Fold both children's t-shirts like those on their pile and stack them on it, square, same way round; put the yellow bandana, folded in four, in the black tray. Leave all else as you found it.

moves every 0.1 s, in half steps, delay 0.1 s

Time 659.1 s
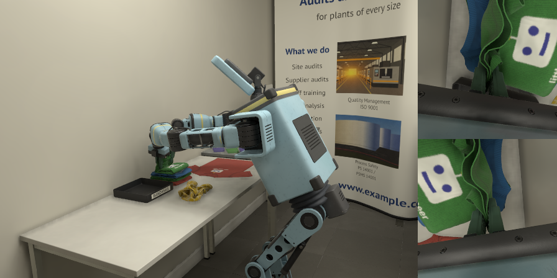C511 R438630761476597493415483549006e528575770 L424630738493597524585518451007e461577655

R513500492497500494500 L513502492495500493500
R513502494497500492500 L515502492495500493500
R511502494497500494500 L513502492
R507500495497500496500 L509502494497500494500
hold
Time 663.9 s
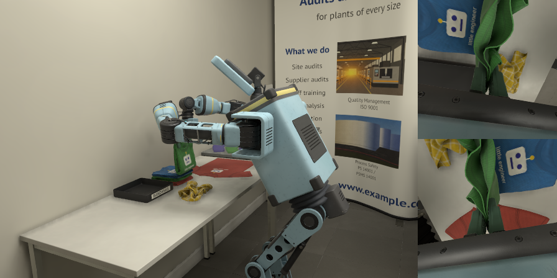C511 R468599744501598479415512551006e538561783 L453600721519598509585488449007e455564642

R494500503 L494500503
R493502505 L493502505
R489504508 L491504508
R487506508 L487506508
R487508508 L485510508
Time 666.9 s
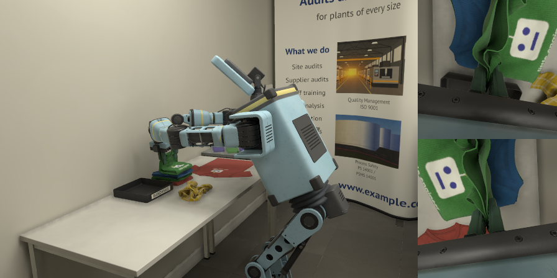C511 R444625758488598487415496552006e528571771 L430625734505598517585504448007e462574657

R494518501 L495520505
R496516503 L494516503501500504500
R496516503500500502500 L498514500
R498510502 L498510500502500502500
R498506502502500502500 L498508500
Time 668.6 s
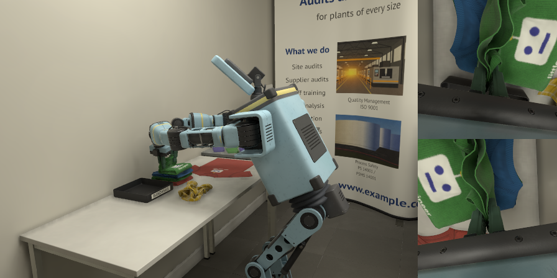C511 R443629758485598489415493551006e528574771 L429629735503598519585507448007e462576656

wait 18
R498500500500500500540 L500500500500500500540
R498500500500500500540 L500500500500500500540
R500500500500500500538 L500500500500500500540
hold
hold
hold
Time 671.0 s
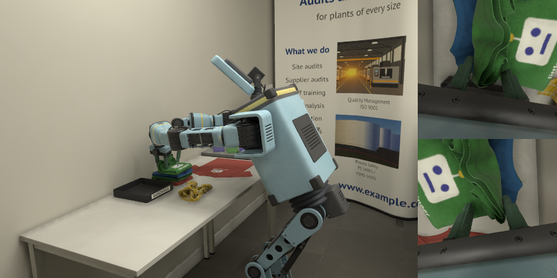C511 R443629758485598489415493552050e528574771 L429629735503598519585507448050e462576656

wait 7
R496500501500500502500 L496502503500500502500
R494500503501500504500 L492502503501500504500
R491500506503500506500 L491500506503500506500
R487498508505500507500 L487498508505500507500
R483498509506500511500 L483498509506500511500
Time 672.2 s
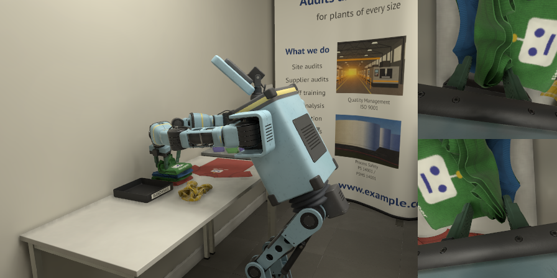C511 R442629759482598490415490551050e528574771 L427629736500598520585511449050e462576656

R480498511506500513500 L480498511508500513500
R478498514508500513500 L480498513508500513500
R478498512508500513500 L478498514508500511500
R476498514508500513500 L476498514508500513500
R474498516508500513500 L474498514508500513500
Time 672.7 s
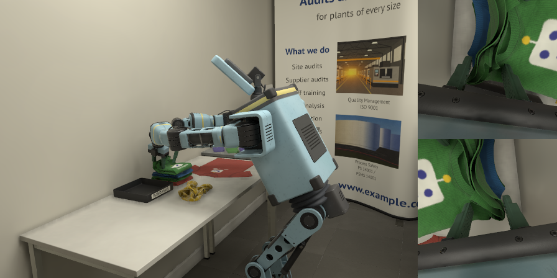C511 R436629763471596497417477550050e529574771 L422629739489596527583523450050e462576656

R474496514508500513500e498492498 L476498514508500513500
R480496511508500513500 L480496513508500513500
R487494506506502509500 L487494508506500511500
R494492503503502506500 L494490503
R500486500 L498486500502500502500
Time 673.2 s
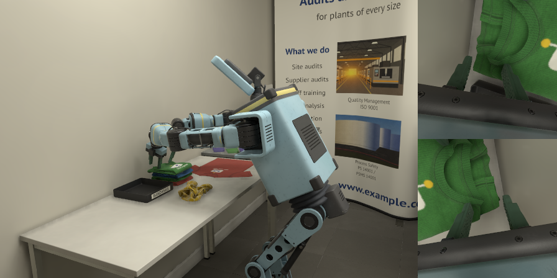C511 R431628765462592503420465549050e529573772 L417628742479592533580535451050e461576655

R502480500 L500480500
R502472500 L500474500
R502468500 L500468500
R502464500 L502464498e496474499
R502462498 L502462498
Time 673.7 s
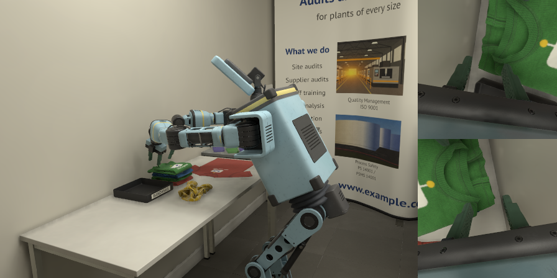C511 R431621765461592503420464549050e529569773 L417621742479592533580536452050e460572654

R502464498 L502464498
R504470497 L504470499
R504476499 L504476499
R502482500 L504482499
R502492500
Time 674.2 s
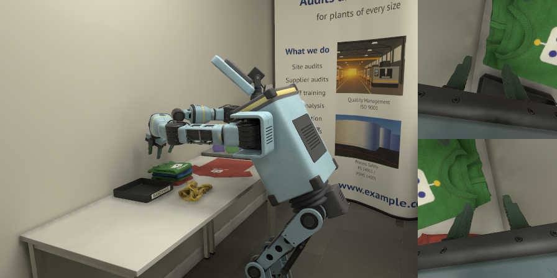C511 R432613765461592504420464549050e530566774 L418613741479592533580536452050e460568653

hold
R500500500 L500500500
L500500500
R500500498500498500493 L500500500500500500493
R506504497 L506504497498500500500
R511510494498500498493 L512508496498500498493
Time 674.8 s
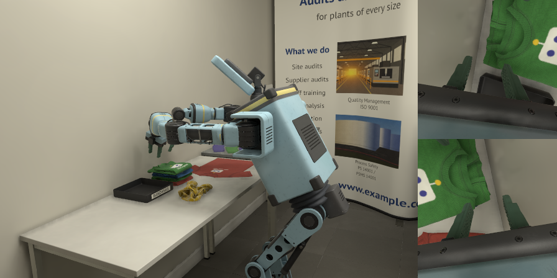C511 R432612765461592503420464548044e530566774 L418612741479592533580536452043e460568653

R517518493497502494493 L517516493497500494500
R521522491495500493500 L523520490495500493493
R522526488494500491493 L525524490494500491500
R524528488494500491500 L525526490494500491493
R522532488494500491493 L523530490494500491500
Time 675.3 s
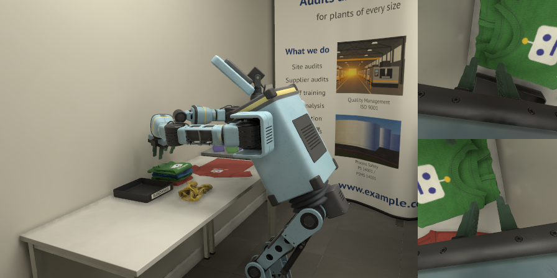C511 R437617762466594500418471550029e532569776 L423617739485594530582529450025e459571652

R519532491494500491500 L521530491494500491493
R517532491494500491493e500508500 L519530493494500491500
R515534492494500491500 L515532493494500491493
R511534494495500493494 L511534494494500491500
R509536494495500493500 L509534494495500493497
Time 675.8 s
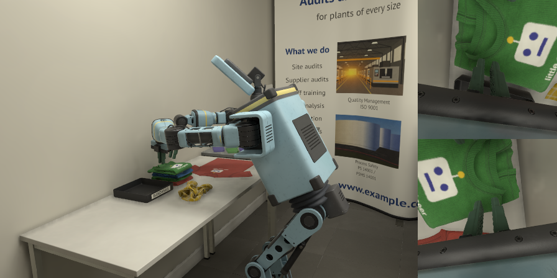C511 R442626760474597495416480551010e532572776 L428625737493597525584519449010e460575652

R507534495497500494497 L507532495497500494500
R505532495497500494500 L508532497497500496497
R504526497497500496497 L504524497
R502518500 L504518499500500498500
R502510502 L502510498500500498500
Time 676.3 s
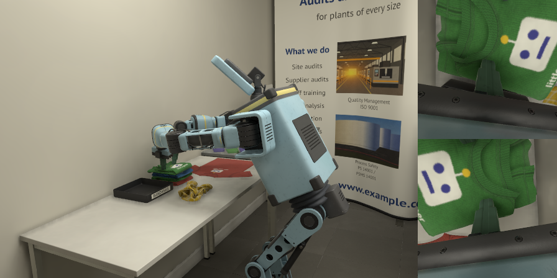C511 R444634759479597492415486552000e532576775 L430633736496597522585515449000e461579653

hold
hold
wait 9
R498502500 L500508500
R494502503 L498508502
R492502503 L494508503500500500500
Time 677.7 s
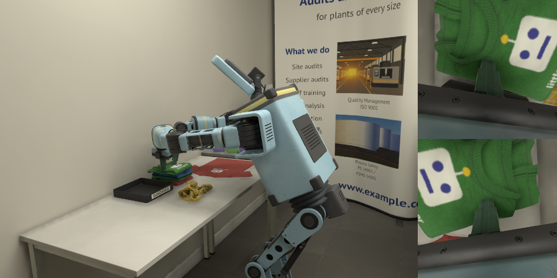C511 R444635759479597492416486552000e531577775 L430633736497597522585515449000e461579653

R493502505502500502500 L492508503500500502500
R491502506 L490508504
R491502506 L489506506500500502500
R490502504500500502500 L489506506
R490502504 L490508504503500504500
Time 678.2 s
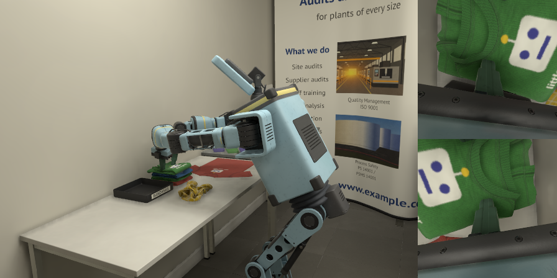C511 R442635760478597493416484551000e531576773 L428633737496597523584516449000e462578655

R490502504502500502500 L490508504
R492502503502500502500
hold
hold
hold
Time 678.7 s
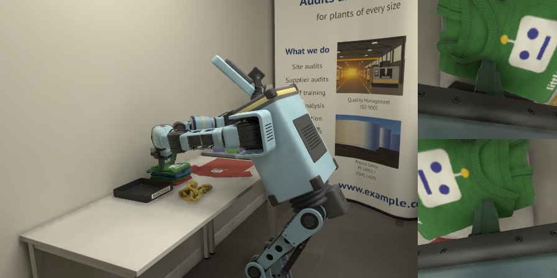C511 R441635761477597494416483551000e530576773 L427633738495597524584517449000e462579655

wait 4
R498500500 L496506501
R498498500 L496502501e498494502
R498496502 L496500501e498490502
R498496502 L496498501
R498498500500500502500 L496498501500500502500
R498500500
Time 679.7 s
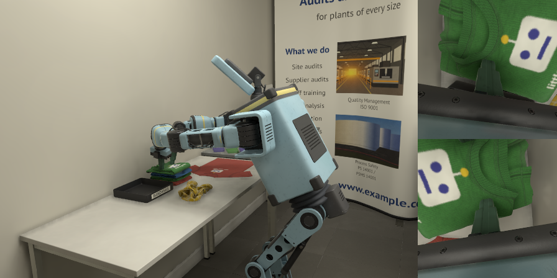C511 R441634761476597494416483551000e530576773 L427633738495597524584517449000e462577655

R496500503503500504500 L496500503503500504500
R492500503 L493500505
R490500504 L491500506503500504500
R490500504501500504500 L491500506
R491502506 L489502506
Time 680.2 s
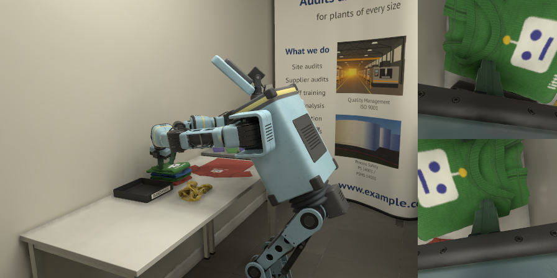C511 R439634762474597496416480551000e530576773 L425632739492596525584521449000e462577655

R489502508502500502500 L489502508500500502500
R489500506502500502500 L491502506501500504500
R492500503 L492502503
L494500503
hold
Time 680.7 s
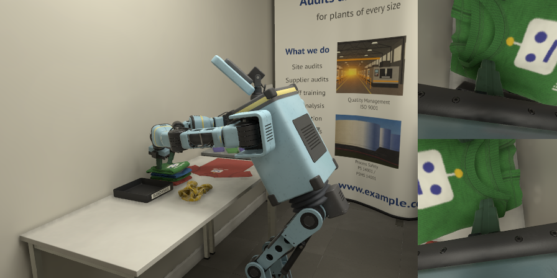C511 R437634763472596497417478551000e529576771 L423632740490596526583522449000e463577658

hold
L500502500
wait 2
L500502500
hold
R498500500
L500502500
hold
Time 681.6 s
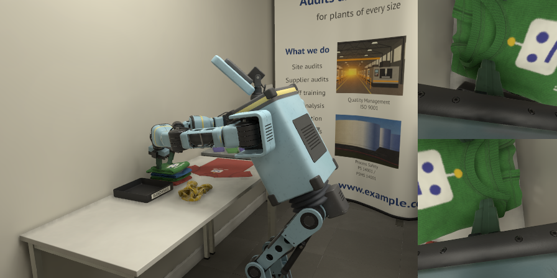C511 R437634763472596497417478551000e529576771 L423632740490596526583522449000e463577658

hold
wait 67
R498500502 L498502500502500500500
R496500503500500502500 L494502503502500502500
R494500503 L492502503
R493502505503500504500 L493502505500500502500
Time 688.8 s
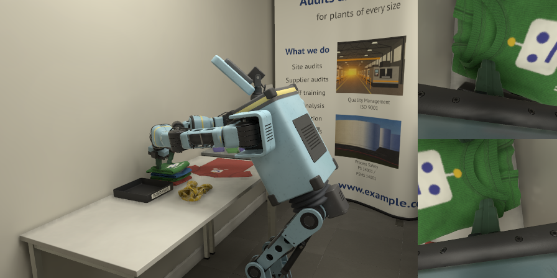C511 R436634763471596497417477551000e529576771 L422632740489596527583523449000e463577658

R491502506 L491502506503500504500
R491500506503500504500 L489502506503500506500
R491500506503500504500 L489502506503500506500
R491500506503500506500 L491502506503500504500
R492500503 L492502503503500504500
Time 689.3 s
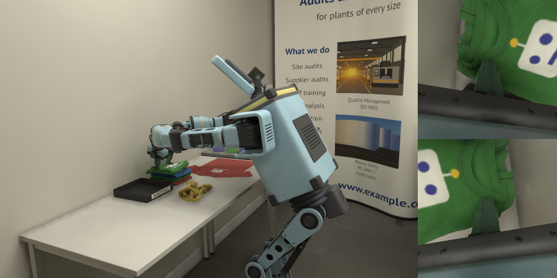C511 R434634765468595499418472550000e528576770 L420632742486595529582527450000e464577659

R496498503501500504500 L496500503503500504500
R498494500 L496496501
R498488502 L498488502
R498478500 L498480502
R500474500 L500476502
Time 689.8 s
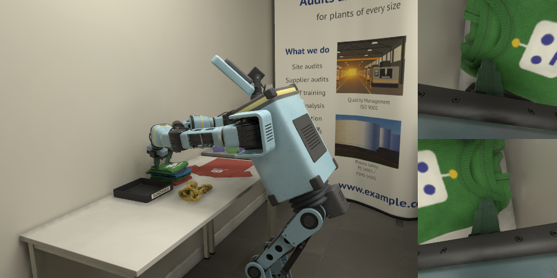C511 R433631765466594500418471550000e529575771 L419630742485594530582529450000e463576658

R500474500 L500474500
R502474500500500498500e496478501 L502474498500500498500
R504474499499498496500 L503474495497498496500
R510474500497498494500 L505474491497498494500
R514472500497500494500 L506472489497500494500
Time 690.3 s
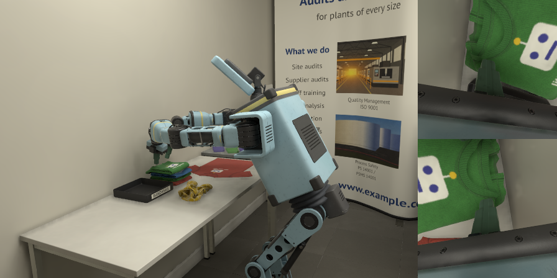C511 R434624765468595499417473549000e528571771 L420623741487595528583527451000e462573657

R520470501497500494500 L509472482495500495500
R524470498497498494500 L513470480495500495500
R529468501497498494500 L512468476497498494500
R531470501497500494500 L514468475497498494500e487478470
R528470499495500495500 L514468473
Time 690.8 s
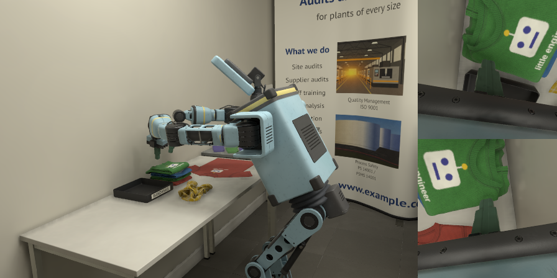C511 R441616765473596496416479550000e532567777 L423615736491596525584521451000e459569652

R526474498497498494500 L512472476497500496500
R522478500497500496500 L511478478497500496500
R518484501497500496500 L510484484497500496500
R514490502 L507488491
R506494499 L503492495
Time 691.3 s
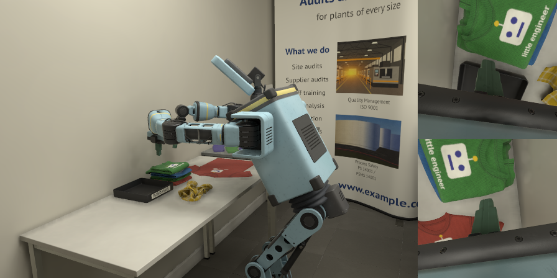C511 R446610765476597494415483550000e535564780 L426610731493597523585518450000e457566647

hold
hold
hold
hold
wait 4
R507502493500500502540 L508502499500500502540
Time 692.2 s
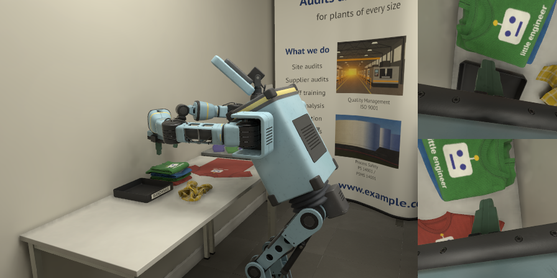C511 R446610765476597493415483550000e535564780 L426609731494597523585518450000e457566647

R512506486503500504540 L518504497503500504540
R519510479503500506540 L529508493503500506540
R526512471503500508540 L537510490505500505540
R531518467505500507533e524502524 L541516489505500507536
R531522465506500509500 L543520489506500509500
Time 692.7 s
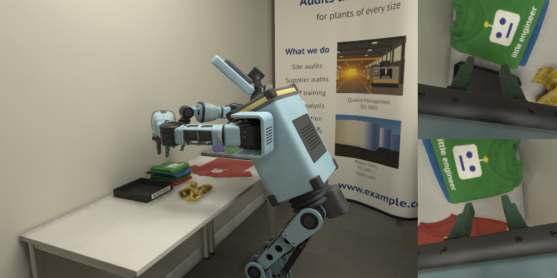C511 R452613759471596497416476549061e541566786 L434612729489596527584524451058e455568639

R531524465506500509500 L545524489506500511500
R529528469506500509500 L541524489506500511500
R524528472506500509500 L535526492508500509500
R520530476506500509500 L529530493506500509500e497510480
R517532479506500509500 L525532494506500509500
